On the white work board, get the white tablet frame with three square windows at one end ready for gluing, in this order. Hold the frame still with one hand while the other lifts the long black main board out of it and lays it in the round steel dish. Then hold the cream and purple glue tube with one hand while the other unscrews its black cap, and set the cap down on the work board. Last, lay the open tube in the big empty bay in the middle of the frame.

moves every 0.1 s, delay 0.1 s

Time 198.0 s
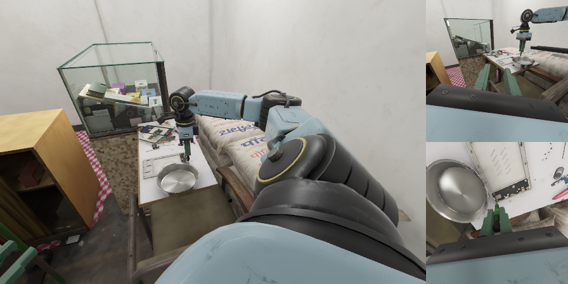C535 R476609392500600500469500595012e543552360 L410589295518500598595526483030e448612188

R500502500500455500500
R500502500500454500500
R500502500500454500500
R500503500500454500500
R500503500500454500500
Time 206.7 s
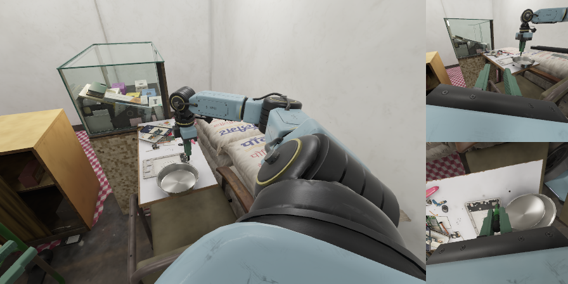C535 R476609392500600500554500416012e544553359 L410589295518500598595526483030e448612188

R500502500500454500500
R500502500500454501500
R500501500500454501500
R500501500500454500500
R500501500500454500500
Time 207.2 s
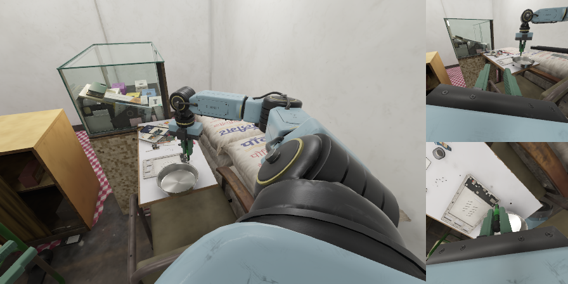C535 R476609392500600500599500487012e544553359 L410589295518500598595526483030e448612188

R500501500500454500500
R500501500500454501500
R500501500500453501500
R500501499500454500500
R500502499500454500500
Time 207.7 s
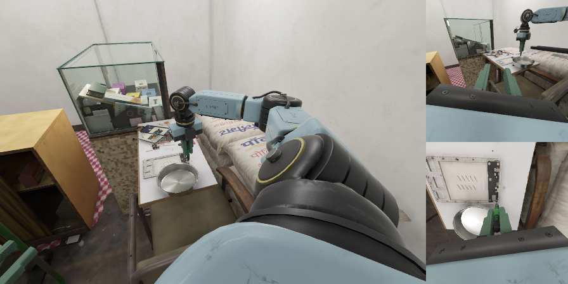C535 R477609392500600500573500568012e543552359 L410589295518500598595526483030e448612188

R500502500500454500500
R500501500500454500500
R500502500500454500500
R500502500500455501500
R500502500500455501500
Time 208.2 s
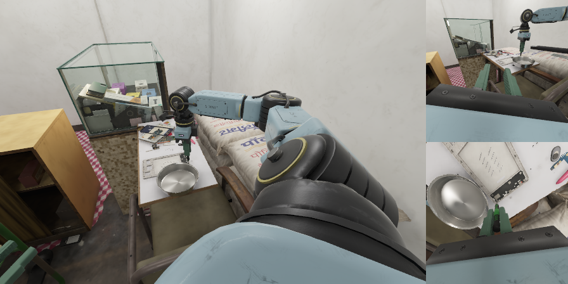C535 R476609392501600500495500600012e544552360 L410589295518500598595526483030e448612188

R500502500500454500500
R500503500500454500500
R500503500500454500500
R500502500500454500500
R500502500500454500500
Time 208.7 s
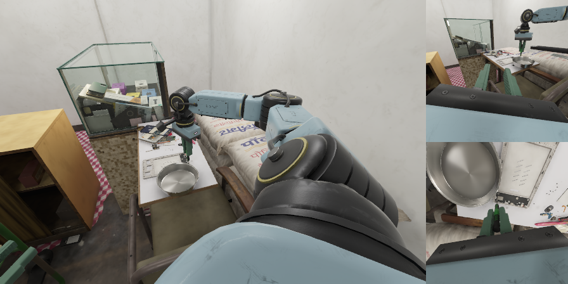C534 R476609392500600501421500561012e544551360 L410589295518500598595526483030e448612188

R500503500500454500500
R500503500500454500500
R500503500500454500500
R500503500500454500500
R500503500500454500500
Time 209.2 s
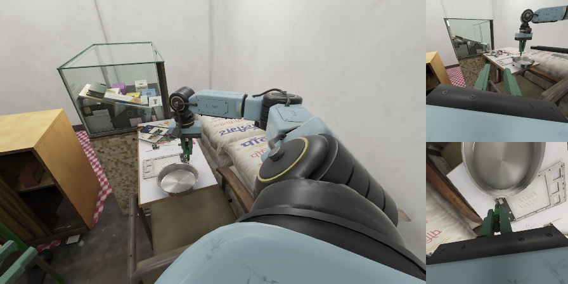C534 R476609392500600501402500479012e544551360 L410589295518500598595526483030e448612188

R500503500500454500500
R500503500500454500500
R500502500500464500500
R500502500500482500500
hold
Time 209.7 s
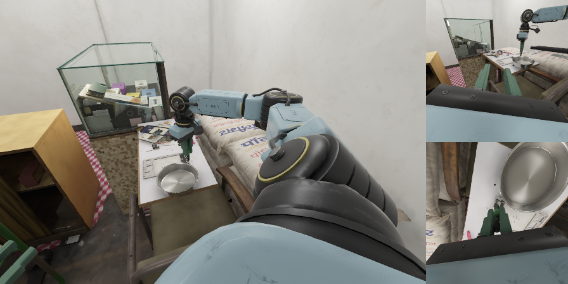C535 R476609392500600500443500417012e544550360 L410589295518500598595526483030e448612188

hold
R500496500
R500492500
hold
R500498500500504500500
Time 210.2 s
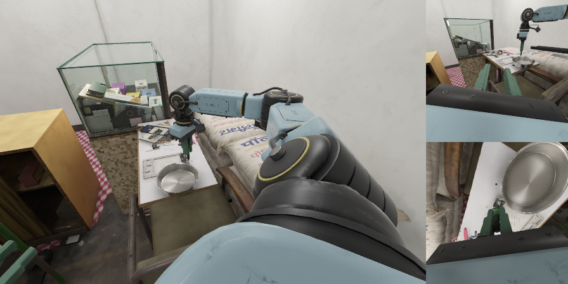C535 R476607392500600500445500417012e544550360 L410589295518500598595526483030e448612188

R500500500500522499500
R500500500500541499500
R500500500500549500500
R500500500500550500500
R500500500500550500500
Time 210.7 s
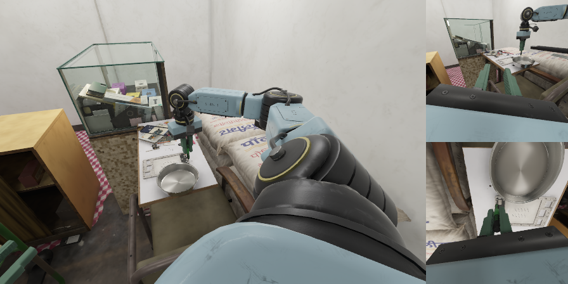C535 R476607392501600500404501472012e544550360 L410589295518500598595526483030e448612188

R500500500500550500500
R500500500500551500500
R500500500500551500500
R500500500500551500500
R500500500500550500500
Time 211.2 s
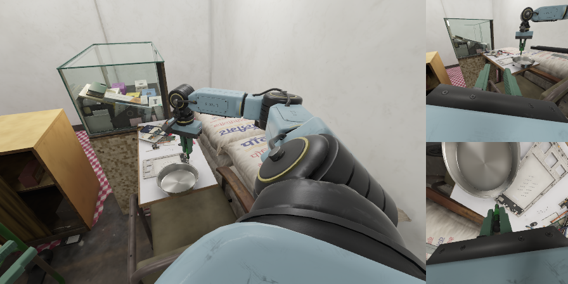C535 R476607392501600500416500554012e544551360 L410589295518500598595526483030e448612188

R500500500499550500500
R500500500499551500500
R500500500500551500500
R500500500500550500500
R500499501500551500500
